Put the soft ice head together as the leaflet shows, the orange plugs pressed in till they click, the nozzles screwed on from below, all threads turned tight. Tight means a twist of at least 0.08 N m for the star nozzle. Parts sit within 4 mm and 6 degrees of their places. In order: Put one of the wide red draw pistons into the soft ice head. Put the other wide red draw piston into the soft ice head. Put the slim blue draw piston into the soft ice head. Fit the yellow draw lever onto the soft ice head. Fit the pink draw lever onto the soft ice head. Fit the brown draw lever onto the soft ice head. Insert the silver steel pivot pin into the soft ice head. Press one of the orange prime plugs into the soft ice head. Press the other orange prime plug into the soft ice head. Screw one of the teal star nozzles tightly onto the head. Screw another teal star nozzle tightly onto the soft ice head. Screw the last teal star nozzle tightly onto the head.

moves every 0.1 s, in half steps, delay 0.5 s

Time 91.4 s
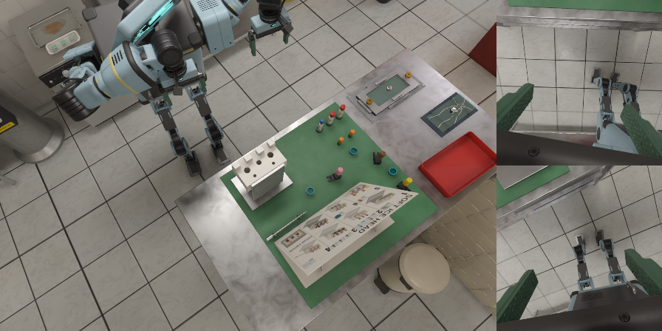C568 R440708397501600500408501460110e370677374 L508706443500600500408500460110e516673517

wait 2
L501500502
L505500504498498501500
L509502506497496502500
L512504506495494503500e503514515
L514504510495492506500e504516519
L517504510493490507500e506522523
L518506512491490508500e509526523
L520510511491490508500e510532525
L520510511490490510500e510534522
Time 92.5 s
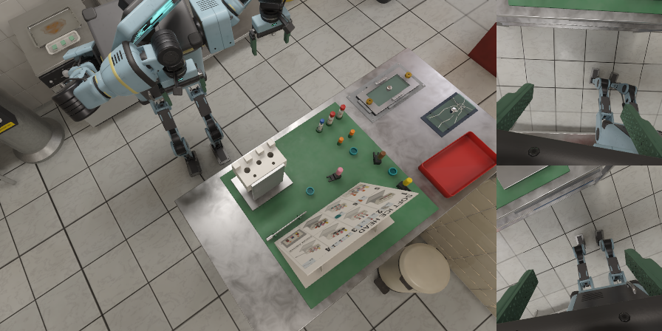C568 R440708397501600500408501460110e370677374 L510706444499600498409498458110e517675518

L521514510491488511500e511540524
L521516510489488512500e513544523
L522520507489490515500e515550519
L518522502489492515500e517552515
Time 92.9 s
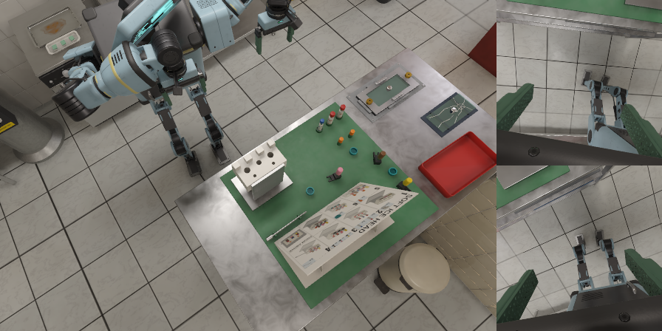C568 R440708397501600500408501460110e370677374 L513707446494599492413491452110e519680523

L516524499489492515500
L513524494489492515500
L508528487490494517500e521556495
L505528482491498516500e523556487
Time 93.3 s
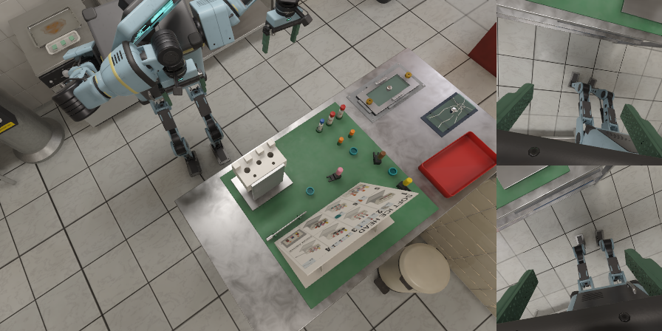C568 R440708397501600500408501460110e370677374 L518710448486597483418479446110e521690528

L502526474491500516500e522552483
L496524469491500516500e524552474
L491522465493502515500e525550466
L486522459496506512500e525544459
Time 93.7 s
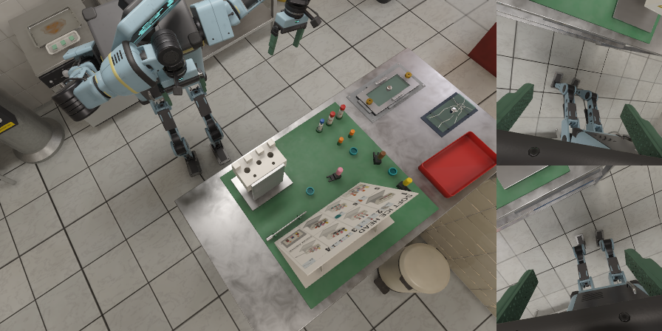C568 R440708397501600500408501460110e370677374 L521716447476593473425464444110e526702529

L481520455498508511500e524536450
L477518453498510508500e523532445
Re498498501 L474514452501510504500e521522442
L469512451504512502500e521512439
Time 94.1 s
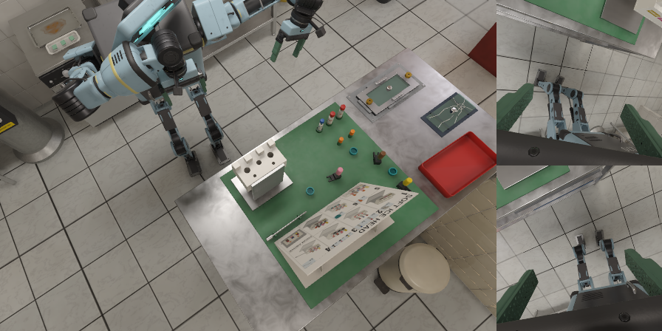C568 R440708397501600500408501460110e370677374 L521721442465588467430452447110e531714524

L465510449506514498500e518504432
L463506450507514495500e515496429
L465504456509512492500e510488437
L467504462509512489500e506480435
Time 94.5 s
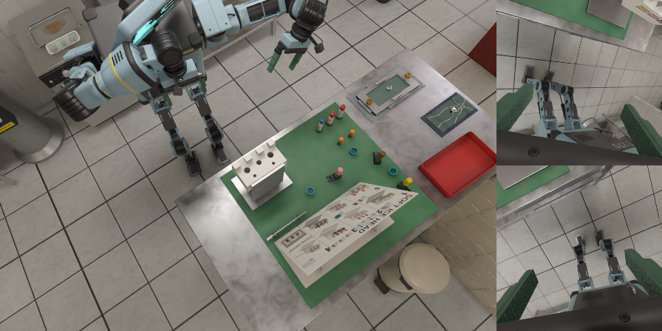C568 R440708397501600500408501460110e370677374 L518725433457584468431446451110e535720516

L469500465510512486500e503474437
L470498467509510484500e499468442
L474496469509508482500e497460449
L477496474509508482500e494460453
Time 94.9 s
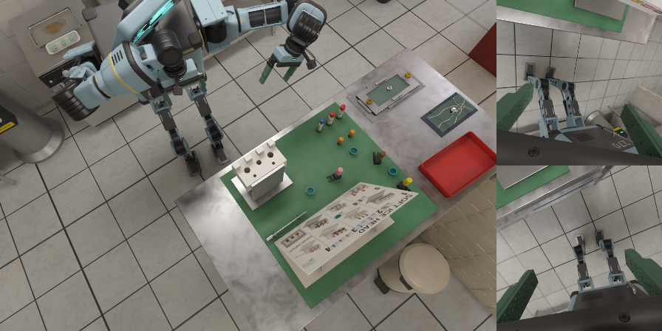C568 R440708397501600500408501460110e370677374 L510727422455586477426449456110e539720498

Re500500500 L480496478508506480500e489460456
L484492480507504478500e487456460
L487490485507502478500e487456470
L489490488506502481500e485458471
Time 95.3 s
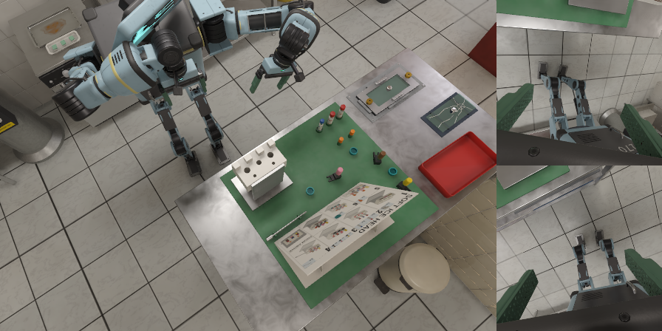C568 R440708397501600500408501460110e370676374 L503727414463592487417461459110e539713486

L492490488505502482500e485460479
L496490491503500483500e486464483
L497492492504498485500e487470485
L498492494503498486500e488474486
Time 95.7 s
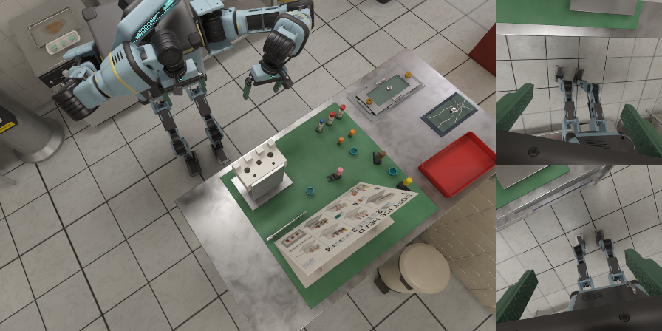C568 R440708397501600500408501460110e370677374 L499726409478597494411477461110e536704477

L499494496502500489500e489476491
L501496497503500491500
L501496497503500493500
hold
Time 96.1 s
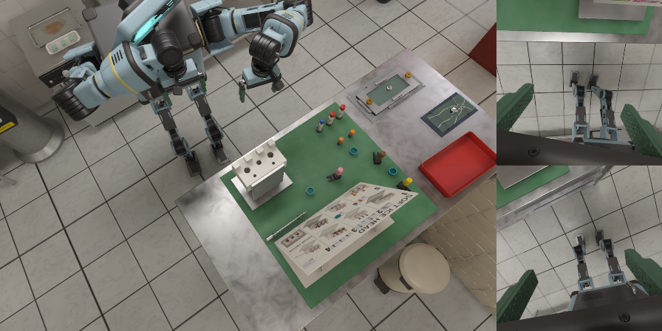C568 R440709397501600500408501460110e370677374 L498724407491600498409491460110e533696473

L500498500499500498500
hold
hold
hold
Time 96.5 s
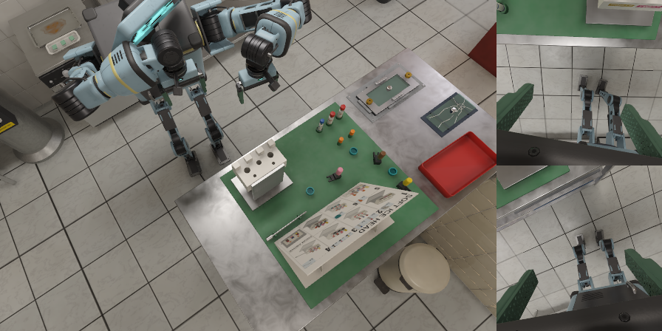C568 R440709397501600500408501460110e370677374 L497722406499600500408499460110e531692471

R474506476 L529516504500498500460
R446514452e438504473 L559530508500496500460e516522530
R429520435e414502470 L578542512501494502460e518530541
R422520432e411512469 L584544513500492500500
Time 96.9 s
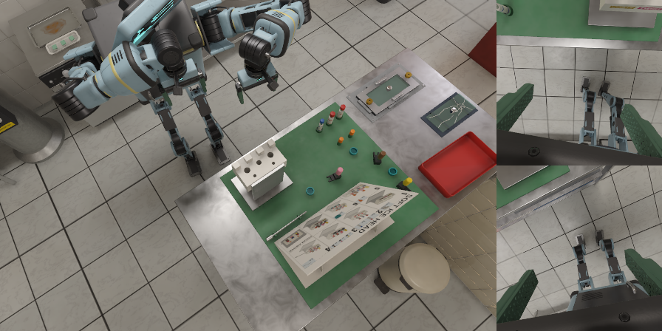C568 R440708397501600500408501460110e370677374 L497722406500600500408500460110e531692471

R419522427e412526468 L589550514500490500500
R419524427e413532472 L591548513502490499460
R419524427e414536477 L591548513502490499460
R419522427e414520491 L591546513500490500463
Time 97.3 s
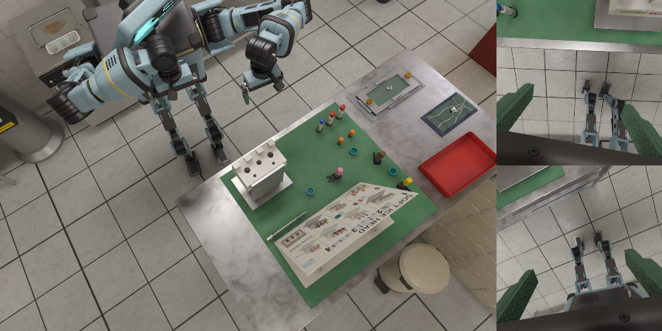C568 R434710392501600500408501460110e363678371 L504725407500600500409500458110e533695474

R418522430e413512501 L590546514500490500500
R419522432e419520502 L589548514502490499500
R420524429e425532500 L591550513501490497500
R420524426e432532503 L591548513499490498500
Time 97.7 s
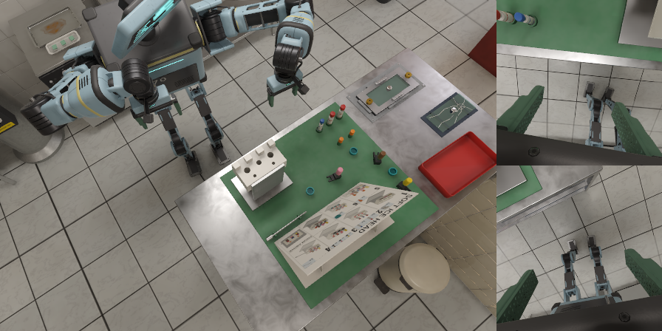C568 R415716375501600500408501460110e340684364 L525737410499600501412500452071e537704484

R419522427 L588546512500490500500
R420522429 L587548513500490500500
R419524427 L586552512499492498500
R421524431 L577554510501494497500
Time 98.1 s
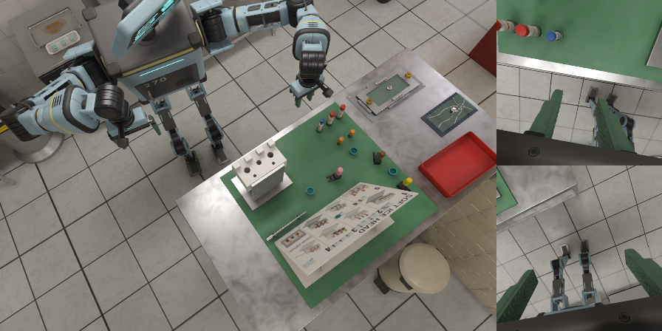C568 R397720360501600500409501460110e322689364 L545747413499600501416500445042e538709487

R432520440 L552552508502496499500
R447516454e472514509 L527548504
R471508476e486500507 L510530500499498498500
R492502491
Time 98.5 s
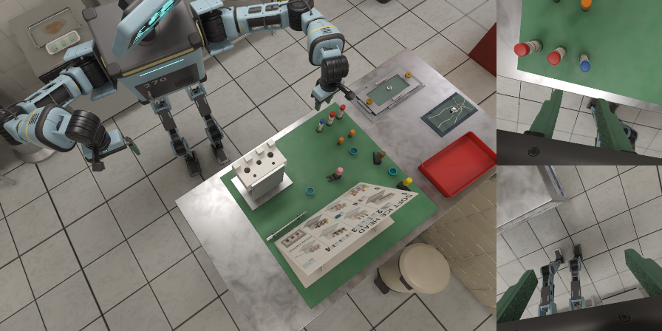C568 R380726344501600500409501460110e309696365 L564757416499600501421499439042e539713487

hold
hold
hold
hold
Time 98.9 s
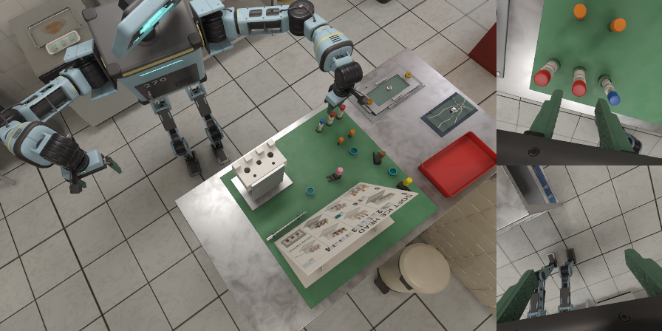C568 R367730332501600500408501460110e302700367 L574768417499600502422500437042e539715485

L497520499498502501500
L494540499
R500500500 L496550501
L499542498
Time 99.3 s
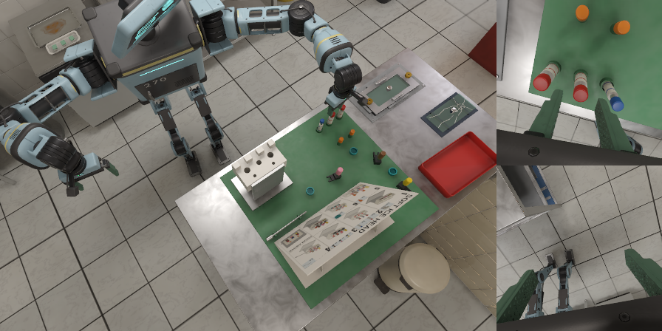C568 R366730332501600500408501460110e302700367 L574769417500600501423500437042e539715485

L500526500
hold
hold
L500500500499500498460
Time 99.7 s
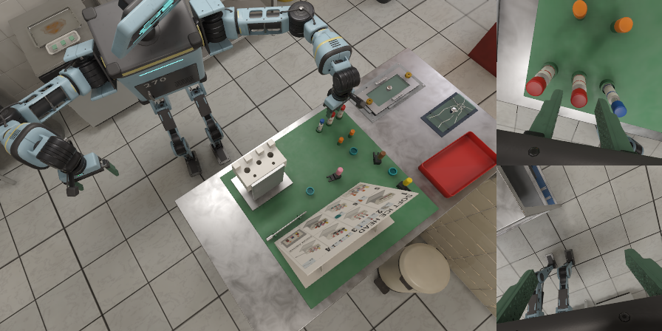C568 R366730332501600500408500460110e302700367 L573775417499600500422500437042e539718486

L500500500500500500460
L500500500500500500462
hold
hold
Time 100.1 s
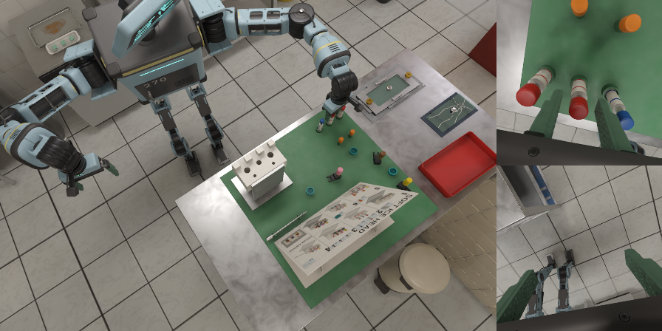C568 R366730332501600500408501460110e302700367 L573779417499600500422500437042e539719486

hold
L500474500e500488500
L499446498e498478501
L493420493e498472497
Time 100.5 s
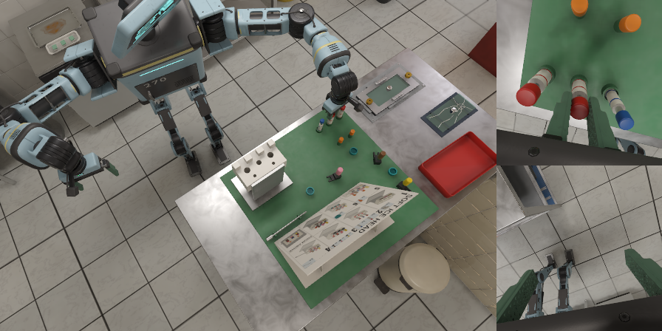C568 R366730332501600500408501460110e302700367 L573779417500600500422500437019e539719486

L484404487e496470491
L471402476500502500500e498468482
L457406466e494466473
L445420455e492470467
L435430448500502500500e489464459
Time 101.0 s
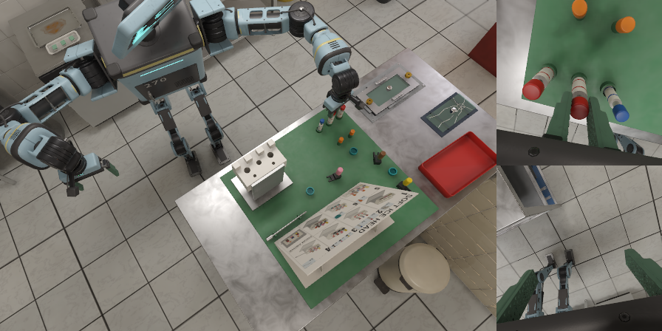C568 R366730332501600500408500460110e302700367 L573771417500600500422500437019e539715486

L429442442
L425450440500502500500
L423452437500504500500
L421454435
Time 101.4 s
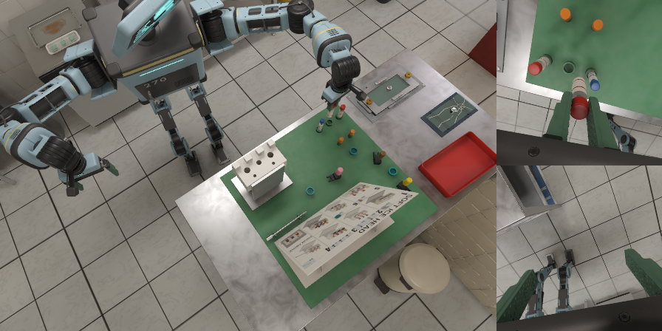C568 R366730332501600500408500460110e302700367 L565751411500600500421500438019e538708481

L424456436
L426456432500502500500e465464434
L427456429
L427458426498502501500
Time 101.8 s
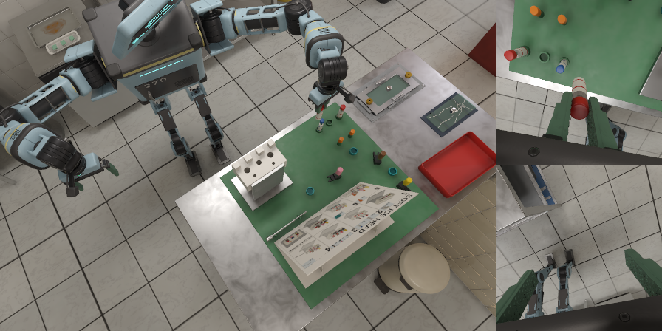C568 R366730332501600500408500460110e303700367 L550738398500600500420500439019e534701470

L425468426500502500500
L425476426500502500500
L427488429499502498500
L434502439e450492445
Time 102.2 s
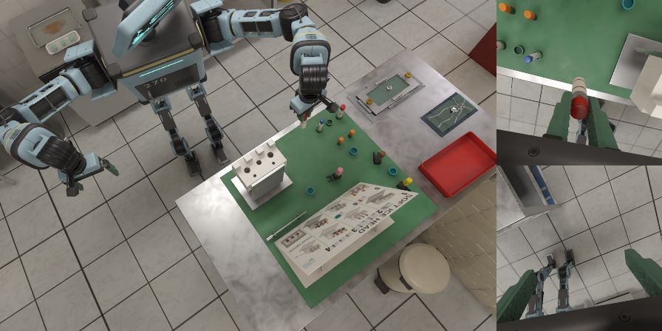C568 R366729332501600500408500460110e302700367 L534728384500600500419500441019e527694456

L452520458e468498464
L470532474
L489526488
L498508497
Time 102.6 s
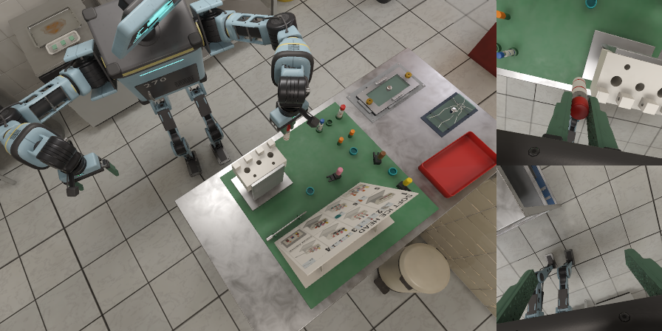C568 R366730332501600500408500460110e302700367 L517722368499600500419500442019e515691439

hold
hold
L501500502500502500500
L501504502501502502500
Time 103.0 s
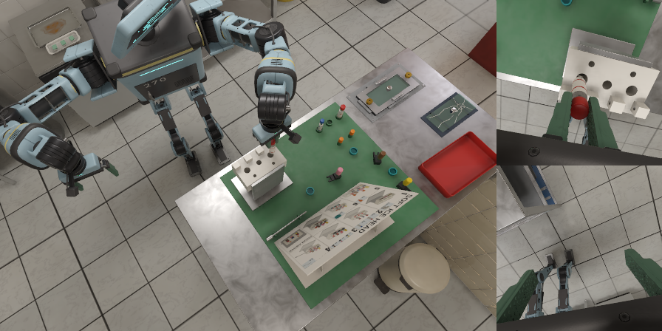C568 R366730332501600500408500460110e302700367 L508727360500600500418500442019e511692434

L501510502
L498512501499500503500
L498510501499502503500
L498510501
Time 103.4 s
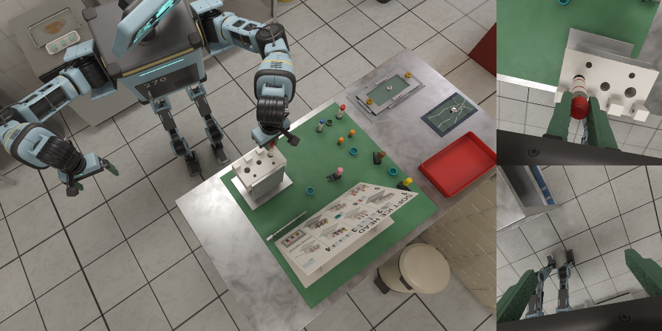C568 R366730332501600500408501460110e302700367 L508727360500600500418500442019e511692434

L500512500
L500512500
L501512502
L501510502
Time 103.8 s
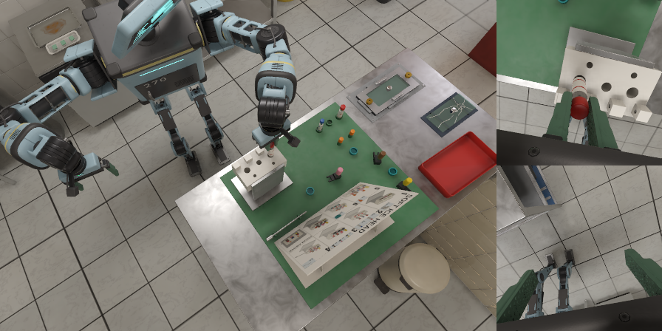C568 R366730332501600500408501460110e302700367 L508729360499600500418499443019e512693434

L500510500
L500510500
hold
hold
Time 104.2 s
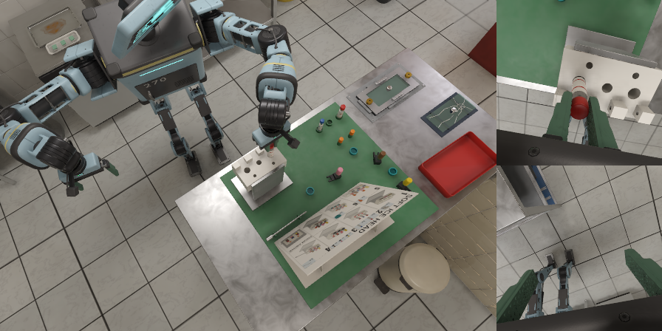C568 R366730332501600500408501460110e302700367 L508731360498600500417499444019e513695435

hold
L498522501
L498546501
L500556500501500502500
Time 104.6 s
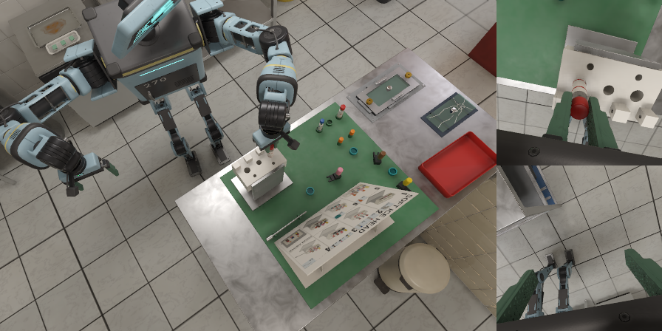C568 R366730332501600500408501460110e302700367 L508733360498600500417498444019e514696435

L500548500
L500530500
L498510501500500500515
hold
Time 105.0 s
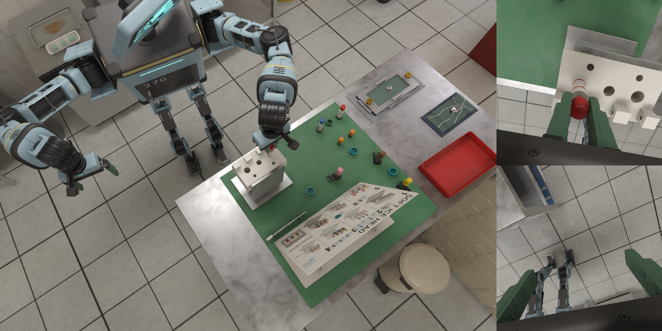C568 R366730332501600500408501460110e302700367 L508737360498600500417499444019e515698436

hold
hold
hold
hold
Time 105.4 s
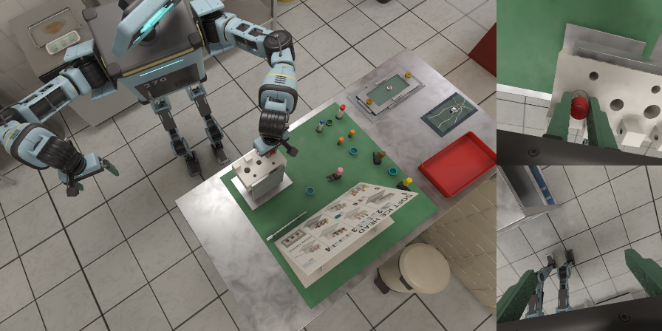C568 R366730332501600500408501460110e302700367 L508745360498600500417498444019e517701436

E491501
E467504
E436508
E413512
E410512
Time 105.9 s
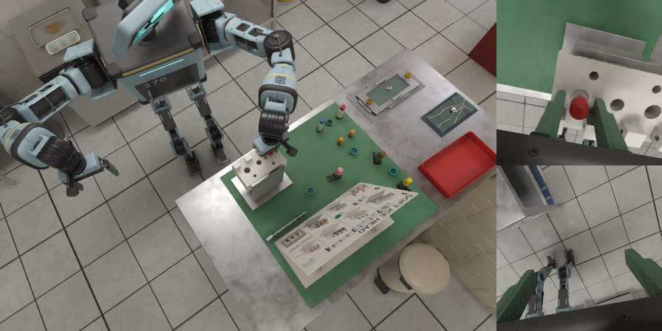C568 R366730332501600500408501460110e302700367 L508745360498600501417498444034e517701436

E429509
hold
hold
hold
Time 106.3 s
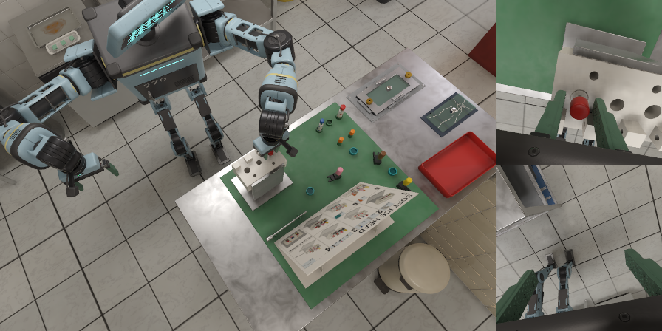C568 R366730332501600500408500460110e302700367 L508745360498600501417498444034e517701436

hold
hold
hold
hold
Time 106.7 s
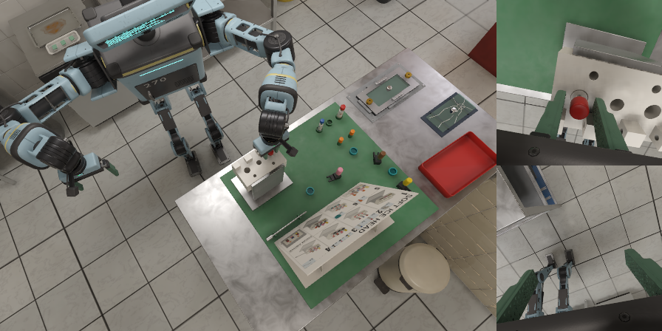C568 R366730332501600500408501460110e302700367 L508745360498600501417498444034e517701436

L501474498e494482499
L504450500500500500507e488474500
L516442512e495470509
L533452528
L555460545
L572472559500498500500
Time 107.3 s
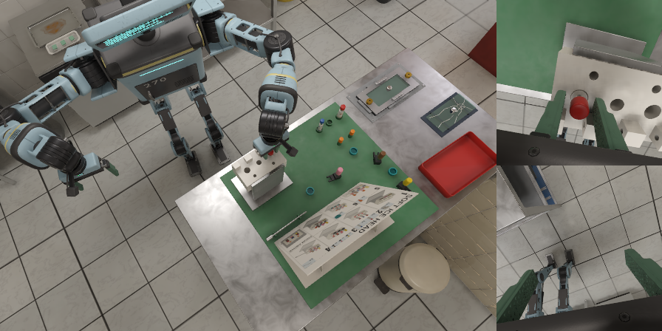C568 R366730332501600500408501460110e302700367 L508745360497600501417498444034e517701436

L582482567
L581488568500498500500
L581496568501498498500e535502563
L579504567501498498500e532504562
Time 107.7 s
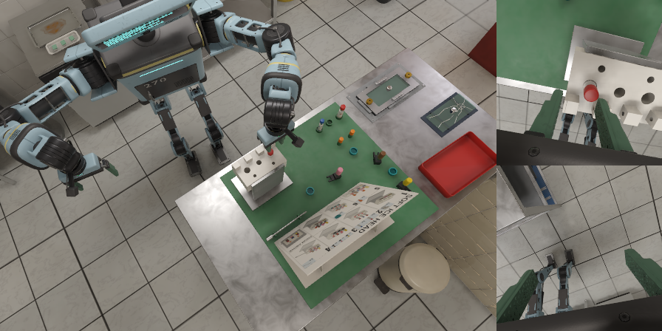C568 R366730332501600500408501460110e302700367 L514732366498600500417498444041e518695440

L579512567500496500500e530510561
L579520567
L580528566501498498500
R500498500 L578532565501498498500
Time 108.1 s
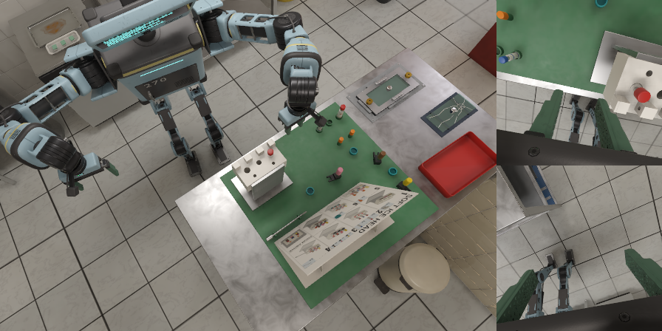C568 R366730332501600500408501460110e302700367 L532730380498600500418499442041e527696454

L574542564
L573546562500496500500
L572550559501496498500e512522544
L569556557e510520540
